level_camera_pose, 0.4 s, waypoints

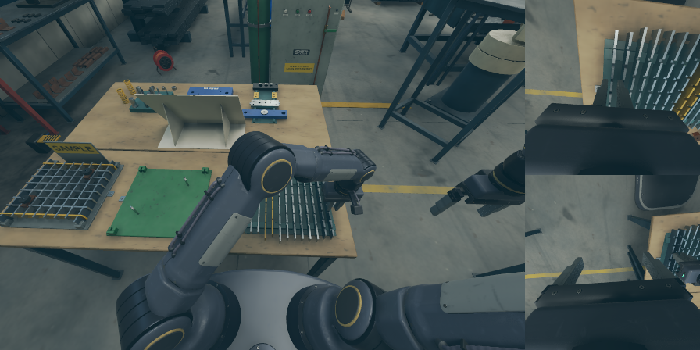R 496 465 234, 0 100 0, -100 0 3, 110. L 245 638 337, -1 100 -1, -100 -1 3, 17. Base. Camera 723, 0 80 60, 100 0 0
R624616309500600500400500503110 L561659334499600499400499503017 B500500500

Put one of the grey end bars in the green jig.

R624616308500600500400500503110 L562670348500600500400500503017
